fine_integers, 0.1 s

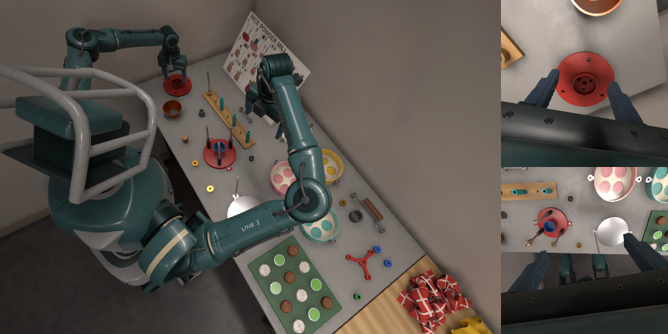R 451 -116 381, 0 0 -100, 0 -100 0, 110. L 516 428 95, -6 0 -100, -58 82 4, 72. Base. Camera 54 -354 1020, 37 23 -90, 68 -73 9
45127,-11634,38141,-31397,24,-16,11000,51553,42821,9521,9374,-29367,-291,7219,0,0,0

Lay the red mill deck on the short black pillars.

45129,-11643,38154,-31399,23,-12,11000,53481,45560,6802,10639,-29929,-305,7219,-6,16,-3
